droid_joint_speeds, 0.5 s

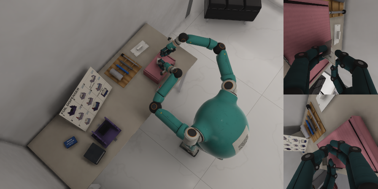R joints 101 70 -50 82 -75 65 -24, 676 -172 140, 36 58 -73, -40 -62 -68, 0, tips 0 -4 145, 12 6 146, -12 4 147. L joints 110 26 -58 95 -150 90 71, 636 -100 139, 80 -15 -59, 58 -10 81, 20, tips 0 19 146, 12 -17 147, -12 -19 147. Torso joints 341. Base. Camera 128 660 1981, 23 -24 -94, -76 -65 -2

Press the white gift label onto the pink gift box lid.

[0.00, 0.00, 0.00, 0.00, 0.00, 0.00, 0.00, 1.00, 0.000, 0.000, 0.000, 0.000, 0.000, 0.000, 0.000, 0.000, 0.000, -0.02, 0.00, -0.01, 0.00, -0.02, -0.01, 0.01, 0.86, 0.000, -0.002, 0.001, 0.000, 0.002, 0.001, 0.000, 0.004, 0.003, 0.000, 0.000, 0.000, 0.000]
